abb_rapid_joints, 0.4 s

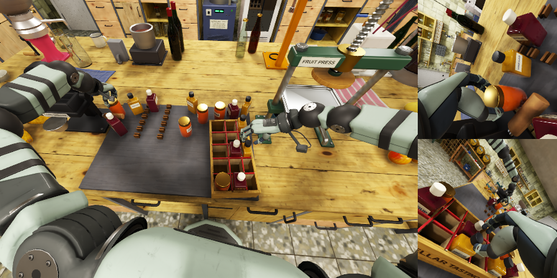R joints 123 39 42 105 3 -36 -94, 457 -60 159, -2 26 -96, -4 96 26, 33, tips 12 16 104, 20 62 105, 5 62 105, -9 34 55. L joints 122 65 46 68 46 2 -82, 558 579 130, -4 26 -97, -99 -15 0, 44, tips 13 -10 104, 21 -67 105, 5 -66 105, -8 -35 48. Torso joints 719. Base. Head 13 56. Camera 126 18 620, 55 12 -83, 22 -98 0
T_ROB_R: MoveAbsJ [122.9,38.5,42.0,105.2,2.7,-35.8,-94.4], vmax, fine, tool0;
T_ROB_R: g_MoveTo 33.1;
T_ROB_R: Set_thumb [12.2,16.5,104.3];
T_ROB_R: Set_index [20.1,61.9,105.2];
T_ROB_R: Set_middle [4.7,62.5,105.3];
T_ROB_R: Set_ring [-8.8,33.8,55.0];
T_ROB_L: MoveAbsJ [121.5,64.8,45.6,67.9,45.8,2.4,-82.2], vmax, fine, tool0;
T_ROB_L: g_MoveTo 44.2;
T_ROB_L: Set_thumb [13.4,-9.9,104.4];
T_ROB_L: Set_index [20.6,-67.1,105.1];
T_ROB_L: Set_middle [5.2,-66.3,105.0];
T_ROB_L: Set_ring [-8.2,-34.9,47.7];
Set_torso [719.1];
Set_base [0.0,0.0,0.0];
Set_head [12.7,55.6];

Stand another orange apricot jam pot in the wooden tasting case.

T_ROB_R: MoveAbsJ [131.5,47.2,39.7,109.4,8.2,-41.9,-96.6], vmax, fine, tool0;
T_ROB_R: g_MoveTo 51.5;
T_ROB_R: Set_thumb [12.2,5.6,104.3];
T_ROB_R: Set_index [20.1,73.1,105.2];
T_ROB_R: Set_middle [5.5,72.5,105.3];
T_ROB_R: Set_ring [-8.7,33.8,55.1];
T_ROB_L: MoveAbsJ [133.1,62.9,45.9,70.0,57.4,1.6,-82.0], vmax, fine, tool0;
T_ROB_L: g_MoveTo 29.6;
T_ROB_L: Set_thumb [13.9,-25.0,102.4];
T_ROB_L: Set_index [19.0,-58.9,104.2];
T_ROB_L: Set_middle [5.1,-58.3,103.0];
T_ROB_L: Set_ring [-8.2,-36.0,46.5];
Set_base [0.0,0.1,0.0];
